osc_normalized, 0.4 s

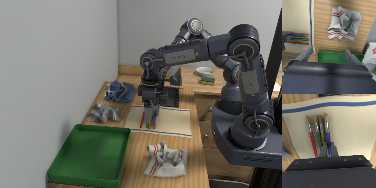R 471 0 34, 0 0 -100, -100 0 0, 12. L 486 224 174, 0 0 -100, 0 100 0, 110. Base. Camera 418 1105 706, 10 -88 -46, -99 -13 2

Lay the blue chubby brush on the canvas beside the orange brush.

[-0.078, 0.002, -0.044, 0.000, 0.000, 0.000, 0.83, 0.000, 0.000, 0.000, 0.000, 0.000, 0.000, -1.00, 0.000, 0.000, 0.000]
